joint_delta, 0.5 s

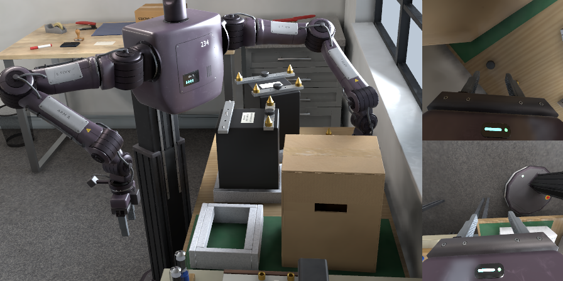R joints 79 114 -121 137 -56 -25 -115, 179 -368 890, 0 1 -100, -63 77 0, 70. L joints 85 46 -120 73 -57 7 28, 520 354 844, -1 -1 -100, -100 1 1, 58. Torso joints 809. Base. Camera 1282 -1053 1790, -65 61 -45, 71 70 -7

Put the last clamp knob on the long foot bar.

L385435540349547512625500 B500500500
